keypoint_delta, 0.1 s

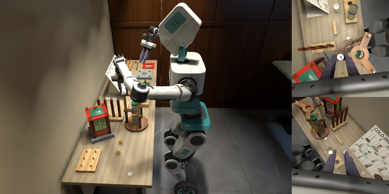R -52 692 1534, -38 87 -33, -66 0 75, 28. L -173 763 1197, 0 98 21, 100 1 -6, 31. Base. Camera 1060, -2 56 83, 100 3 0

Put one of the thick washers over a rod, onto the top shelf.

R500500500 L494501502508499498498501500 B500500500
